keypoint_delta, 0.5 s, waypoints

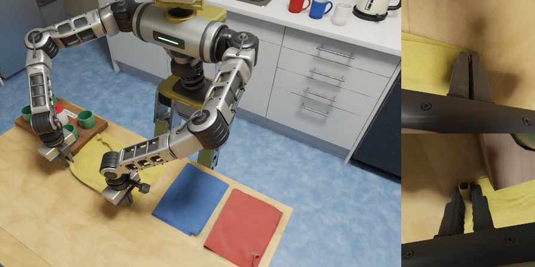R -469 877 692, 3 100 6, 56 -7 83, 11. L -226 876 529, 3 100 6, -55 7 -83, 2. Base. Camera 1691, 1 72 69, 100 -1 0

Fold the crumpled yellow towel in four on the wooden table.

R510471518503499502496500493 L509469516504501503499501496 B500500500
